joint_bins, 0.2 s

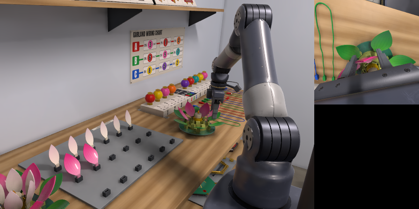R joints 54 46 74 3 61 95, 367 -411 83, 3 4 -100, -49 87 2, 51. Torso joints 470. Base. Camera -26 664 525, 51 -79 -34, -83 -56 4

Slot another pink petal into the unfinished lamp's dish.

128 129 129 128 126 128 107 128 128 128 128
